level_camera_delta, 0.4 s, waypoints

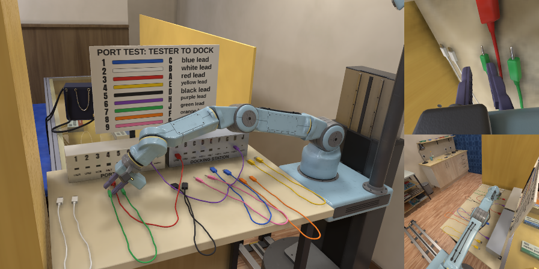R -262 564 941, -69 70 -18, 68 71 19, 21. Base. Camera 599, 2 38 93, 100 -5 0

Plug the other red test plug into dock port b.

R531507504503496490501 B500500500
